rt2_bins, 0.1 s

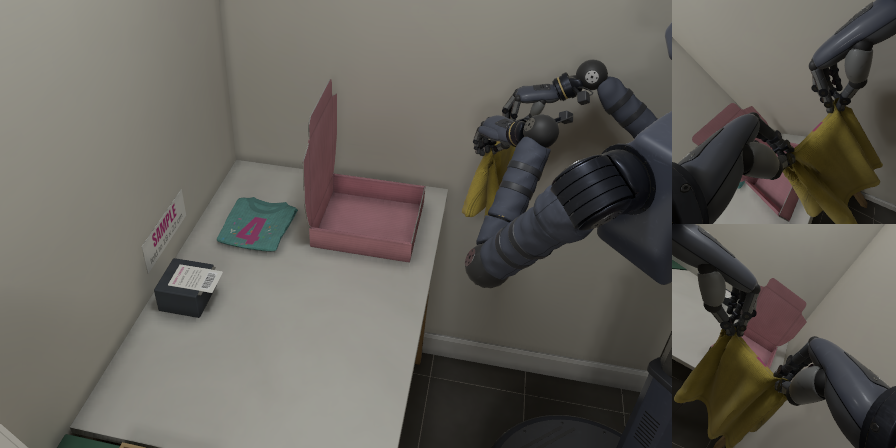R 579 -80 321, 15 32 -94, 61 72 34, 0, tips 13 39 124, 22 52 126, 3 55 126, -13 48 122, -28 49 109. L 525 33 322, 34 -8 -94, -94 -5 -34, 0, tips 19 -41 124, 23 -54 127, 6 -50 125, -13 -47 122, -28 -49 109. Base. Camera -557 1063 1264, 68 -37 -63, -48 -88 0

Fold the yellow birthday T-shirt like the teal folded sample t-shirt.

0 128 128 128 128 128 128 255 128 128 128 128 128 128 128 128 128 128 128 128 128 128 128 128 129 128 128 128 129 255 128 128 128 128 128 128 128 128 128 128 128 128 128 128 128 128 128 127
